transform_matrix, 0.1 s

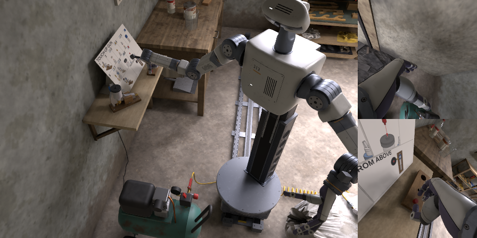R 164 -827 23, 0 0 -100, -78 -63 -1, 14, tips 17 26 107, 17 67 108, 7 44 74, -10 40 66, -22 39 60. L 493 410 352, 61 -64 -47, -45 -76 46, 96, tips 15 12 123, 21 -106 124, 4 -106 125, -13 -107 122, -28 -104 102. Base. Camera 984 483 1215, -42 -53 -74, -76 65 -3
right matrix: 0.629 -0.777 0.003 0.164 -0.777 -0.629 0.005 -0.827 -0.001 -0.006 -1.000 0.023; gripper: 0.014; thumb: 0.017 0.026 0.107; index: 0.017 0.067 0.108; middle: 0.007 0.044 0.074; ring: -0.010 0.040 0.066; little: -0.022 0.039 0.060
left matrix: 0.653 -0.453 0.606 0.493 0.068 -0.763 -0.643 0.410 0.754 0.461 -0.467 0.352; gripper: 0.096; thumb: 0.015 0.012 0.123; index: 0.021 -0.106 0.124; middle: 0.004 -0.106 0.125; ring: -0.013 -0.107 0.122; little: -0.028 -0.104 0.102
base: 0.000 0.000 0.000

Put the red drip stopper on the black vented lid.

right matrix: 0.630 -0.777 0.004 0.164 -0.777 -0.630 0.003 -0.827 0.000 -0.004 -1.000 0.016; thumb: 0.018 0.026 0.106; middle: 0.006 0.044 0.074; little: -0.021 0.039 0.060
left matrix: 0.653 -0.453 0.606 0.493 0.068 -0.763 -0.643 0.411 0.754 0.462 -0.467 0.352
